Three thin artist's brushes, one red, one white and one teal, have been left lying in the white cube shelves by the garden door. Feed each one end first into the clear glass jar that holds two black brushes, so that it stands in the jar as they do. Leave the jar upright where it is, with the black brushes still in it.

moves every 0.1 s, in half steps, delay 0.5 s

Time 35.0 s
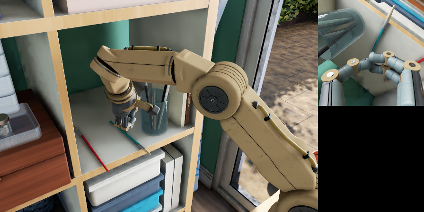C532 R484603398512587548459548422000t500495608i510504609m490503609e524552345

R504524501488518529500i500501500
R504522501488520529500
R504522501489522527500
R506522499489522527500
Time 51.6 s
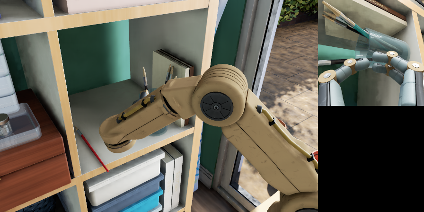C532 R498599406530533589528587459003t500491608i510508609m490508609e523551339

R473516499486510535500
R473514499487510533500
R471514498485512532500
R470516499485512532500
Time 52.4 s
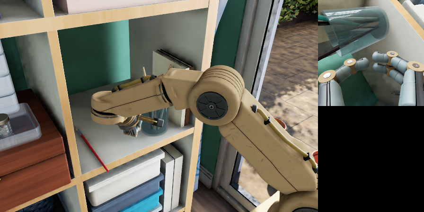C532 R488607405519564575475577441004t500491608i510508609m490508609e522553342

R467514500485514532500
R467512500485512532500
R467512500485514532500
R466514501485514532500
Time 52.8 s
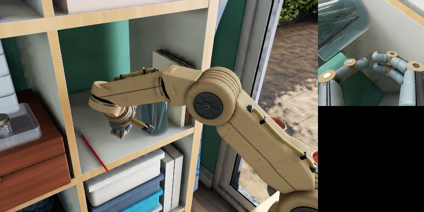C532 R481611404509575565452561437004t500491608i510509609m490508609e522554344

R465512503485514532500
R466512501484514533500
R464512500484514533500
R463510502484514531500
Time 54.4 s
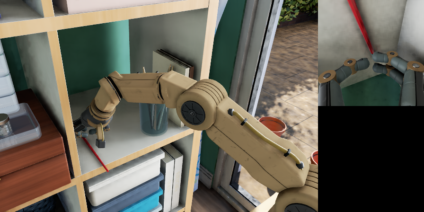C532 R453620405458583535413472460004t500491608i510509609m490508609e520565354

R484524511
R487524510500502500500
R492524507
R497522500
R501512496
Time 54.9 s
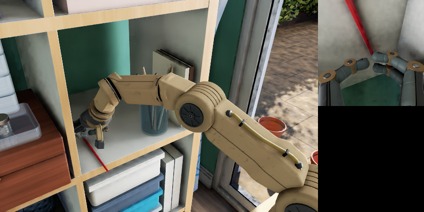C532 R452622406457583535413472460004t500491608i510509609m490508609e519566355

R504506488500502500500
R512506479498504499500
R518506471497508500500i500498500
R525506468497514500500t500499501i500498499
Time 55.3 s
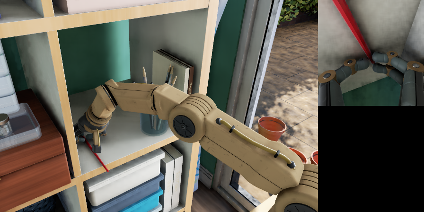C532 R450627408457583535412471461004t500490608i510509609m490508609e517573357

R528506471496520499500
R528506474496526499500
R527506475496530499500t500498502i500498499
R526508480496532499500
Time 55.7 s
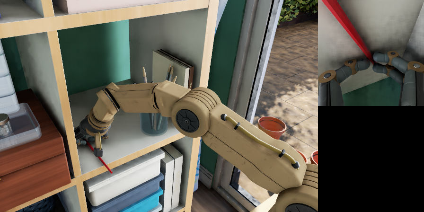C532 R452628405458583536412471463004t500491607i510510609m490508609e518569355

R524508486496536499500i500497499
R524508496496538499500
R522508504497538500500t500497502
R522506507497538500500
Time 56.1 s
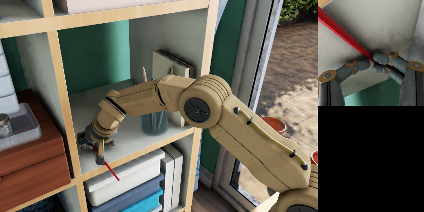C532 R457628400463584540408471476003t500492607i510509609m490508609e520561351

R524508508497540500500t500496502i500496498
R525508510497540500500
R525508507497538500500t500496502i500496498
R525508507497538500500t500495503i500495498
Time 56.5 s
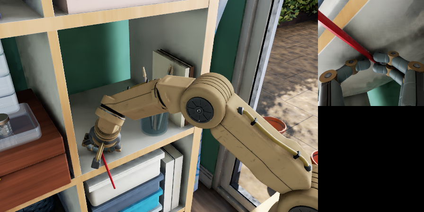C532 R464628398476585547404471504003t500492608i510510610m490508609e520559348

R524508506496538502500
R520508503498540503500
R520508500499540502500
R517508498499538502500
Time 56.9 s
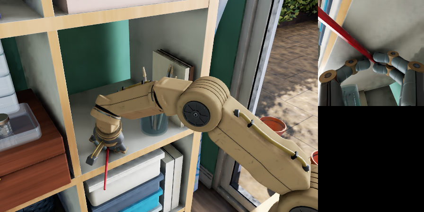C532 R469628399490586550410471532003t500492608i510509610m490508609e519560348

R515508497499536502500
R511508496499530502500
R507508498500522500500t500495503
R502508497500514500500
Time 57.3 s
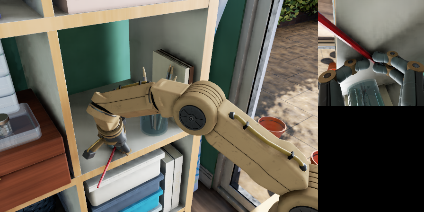C532 R474628400503588548423471557003t500491608i510509609m490508609e517563348

hold
Ri500496497
R498508499
R498506499
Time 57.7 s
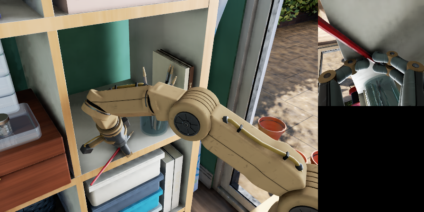C532 R477628400513588545439472574003t500491608i510508609m490508609e516566349

R498496499
R498482499500498500500t500493502i500499498m500503500
R500468500496492502500t500489501i500507499m500508500
R502466501490486503500t500493499i500509501
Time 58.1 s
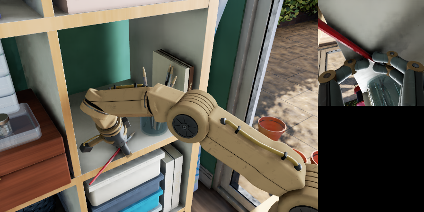C532 R478628399515589544443472577004t500491608i510508609m490508609e515568350

R501484506486480502500t500498498i500508502
R499504507483476502500t500502498i500505502
R501514508482476504500
R501516508482476504500
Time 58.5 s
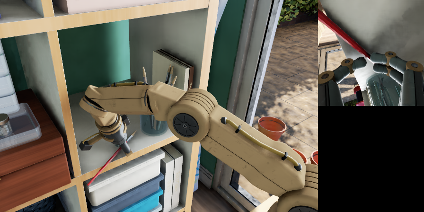C532 R478625399514589543441472576009t500485610i510506607m490510609e515567350

R501514506483476502500t500501500
R499514504483476502500
R499512504482476504500
R501512506482476504500
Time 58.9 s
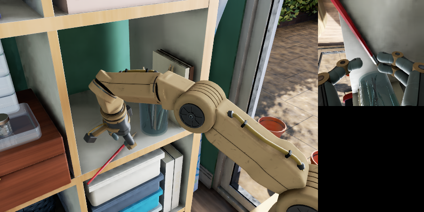C532 R478623400506594534430479569020t500482609i510515609m490516609e518564352

R500510503482476504500
R500510500485478503500
R500510500492486501500
R500510500
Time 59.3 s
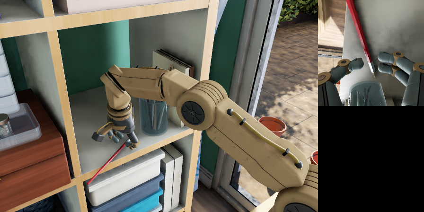C532 R478626402500597524420486559019t500483608i510516609m490516609e520566356

R498508499
R497506500
hold
Rt500498502
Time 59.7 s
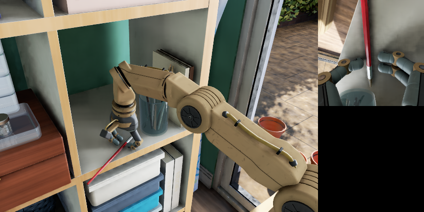C532 R478629402494599509411491544019t500483608i510516609m490516609e521572361

hold
R497506500
R497508500t500501502i500497500m500497500
Rt500503502i500495500m500495500
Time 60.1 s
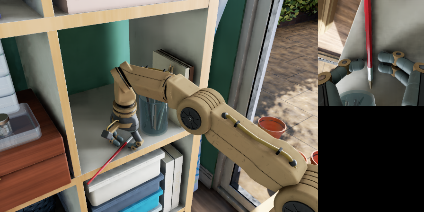C532 R478629402494599509410491543018t500484607i510516609m490516609e521573361

Rm500495500
Rt500503502i500495500m500495500
Ri500495500m500495500
Rt500502501i500495500m500495500
Rt500502501i500495500m500495500
Rt500498501i500501500m500495500
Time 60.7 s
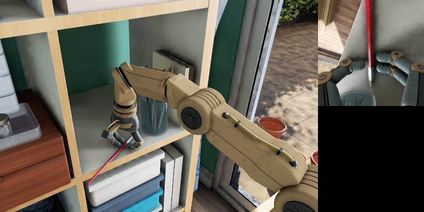C532 R479629402494599509410491543013t500486607i510513609m490513609e521573361

Rt500499501i500499500m500499499
hold
R497506500t500500501
R497498500t500501501m500499499
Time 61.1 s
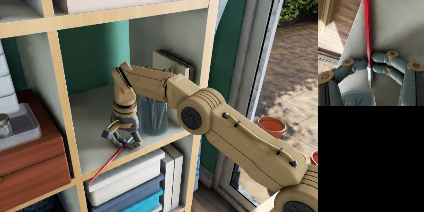C532 R479629402494599509410491543005t500488607i510508609m490507610e521573361

R497490500
R497480500503500502500
R498474499504500505500t500502499i500498499
R500470497507500508500m500498500
R501470498510500510500
R501480496
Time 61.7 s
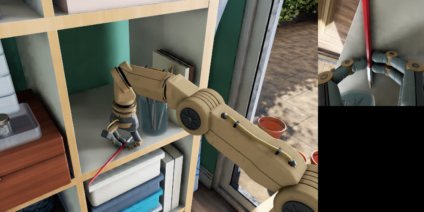C532 R478629402494599509410491543006t500488607i510508609m490507609e521573361

R500492497
hold
hold
R494486505508496503500
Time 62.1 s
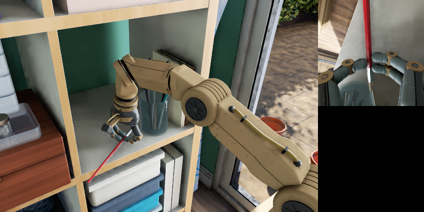C532 R478623402489599513411485542006t500488608i510508609m490507609e523567360

R488470509515488507500
R483456509520482510500
R479446511524480511500
R479442511526478512500
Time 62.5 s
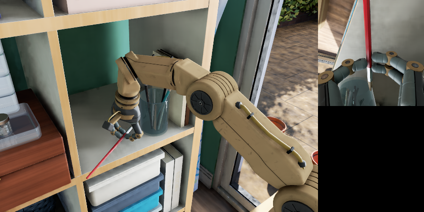C532 R478621402488598514411483542005t500488608i510508609m490507610e525562358

R481442511527478514500
R483440509527478514500
R482438507526478512500
R484438505529480512500
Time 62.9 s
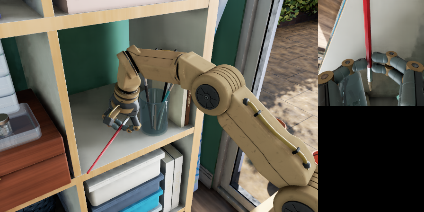C532 R475613405480595524409473530005t500488608i510508609m490507610e526558356

R485438503529482515500
R488438503529482515500
R489438504529484515500
R489438507528486516500
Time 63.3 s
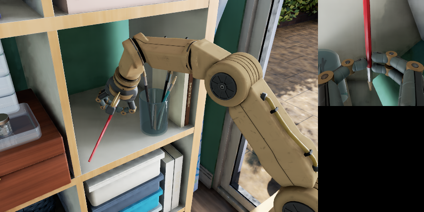C532 R471600407465586538409460508005t500488608i510508609m490507610e530551351

R493438509528488519500
R496440512530492521500
R502442514530494521500
R509446517530498521500
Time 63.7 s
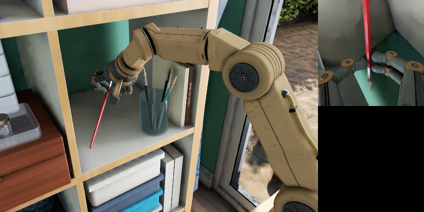C532 R468586408450572549414451485005t500488608i510508609m490507610e536544347

R517450518530502521500
R519464515525504517500
R517476511519504512500
R519484512515506509500
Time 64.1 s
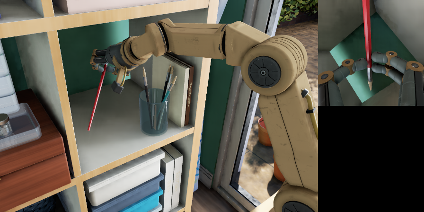C532 R467572411437551558424444467005t500488608i510508609m490507610e541540343

R522486514515508509500
R532488515520514510500
R540492513523518510500
R543498513523518510500
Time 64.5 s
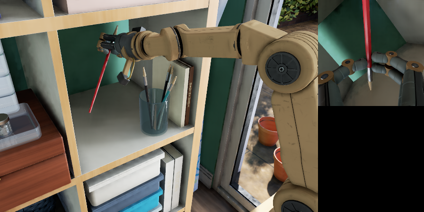C532 R471562415432530567432442456005t500488607i510508609m490507610e546538340

R541502512521518509500
R538506507521520509500
R536506503522520507500
R534506501522520504500
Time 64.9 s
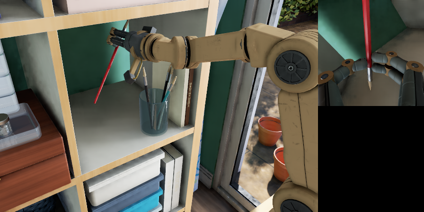C532 R477558418436515575433442454005t500488607i510508609m490507610e549537338

R536506500520520503500
R536506495522522502500
R537504491523522500500
R538500487524522498500
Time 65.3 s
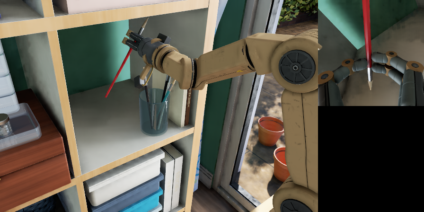C532 R487558420446497584430445454005t500488607i510508609m490507610e550536337

R538496484525522494500
R533492480527522488500
R526490477526522482500
R514494475522520479500
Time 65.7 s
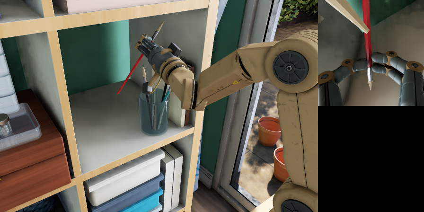C532 R496559420460482590425451457005t500488607i510508609m490507610e548537339

R504500475520518475500
R494506475515514471500
R488510476511512470500
R489510481510510475500
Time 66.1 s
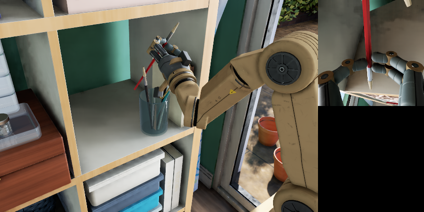C532 R505558416473467590415464461005t500488607i510507609m490507610e546538340

R490508487506506482500
R492504494503502490500
hold
hold
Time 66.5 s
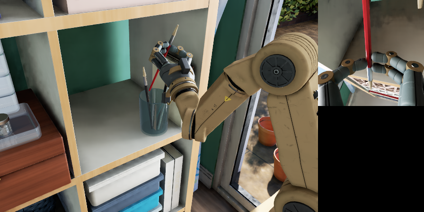C532 R506558410476460589406487469005t500488607i510507609m490507610e544538340

R497516498502500501500
R497532498
R496550502502500501500
R494564508502500501500
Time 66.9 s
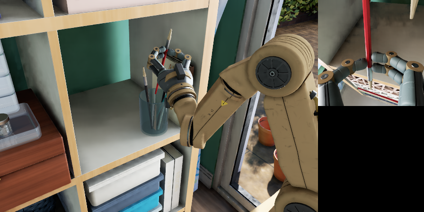C532 R505560408475459588404499473005t500488607i510508609m490507610e542539340

R493570509502500501500
R494570511503500502500
R494570511
R494568511503500500500
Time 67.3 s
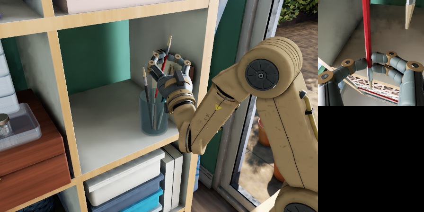C532 R505564408476458588404499473005t500488607i510508609m490507610e539541342

R495552506
R498534503t500503498i500499500
R497516500
R498504499
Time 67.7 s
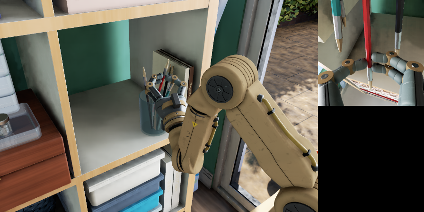C532 R504578410476456587404498473005t500488607i510508609m490507610e529552351

hold
hold
Rt500502500m500499500
Rt500501500i500499500
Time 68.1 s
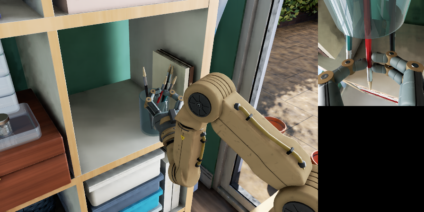C532 R503590412476455586404498473005t500488607i510508609m490507610e523563357

Rt500499500i500501500m500501500
Rm500501500
Rt500498500i500502500m500502500
Rt500497500i500503500m500503500
Rt500494500i500508500m500507500
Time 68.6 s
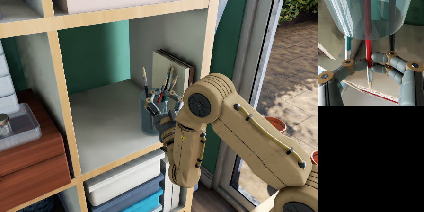C532 R503590412476455586404498473005t500488607i510508610m490507610e523563357

Rt500496500m500507499
Rt500498500i500505499
hold
hold
hold
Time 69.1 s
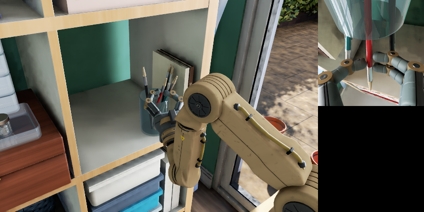C532 R503590412476455586404498473009t500486608i510510610m490509610e523563357

Rt500500501
R500502490496502499500
R502506478488506499500
R504512465481514498500
